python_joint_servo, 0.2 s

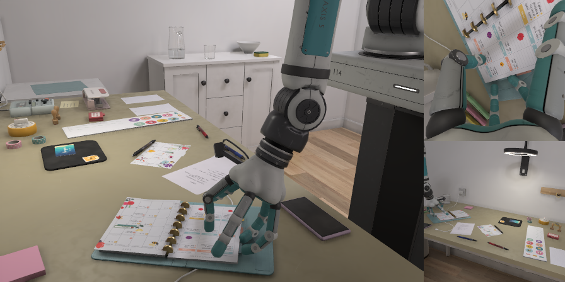R joints -20 42 129 -145 20 9, 517 114 36, 45 -4 -89, -80 41 -43, 60, tips 0 -38 146, 112 -36 130, 22 32 147, -22 30 146, -112 -37 130. Torso joints 693. Camera 774 603 418, -38 -85 -35, -91 41 1
arm.servo_j([-0.348, 0.738, 2.258, -2.533, 0.349, 0.158])
arm.gripper.move(0.060)
arm.move_thumb(0.000, -0.038, 0.146)
arm.move_index(0.112, -0.036, 0.130)
arm.move_middle(0.022, 0.032, 0.147)
arm.move_ring(-0.022, 0.030, 0.146)
arm.move_little(-0.112, -0.037, 0.130)
torso.move(0.693)

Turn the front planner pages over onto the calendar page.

arm.servo_j([-0.426, 0.772, 2.296, -2.455, 0.556, 0.163])
arm.gripper.move(0.061)
arm.move_index(0.113, -0.037, 0.129)
arm.move_middle(0.023, 0.032, 0.147)
arm.move_ring(-0.022, 0.031, 0.146)
arm.move_little(-0.113, -0.037, 0.129)
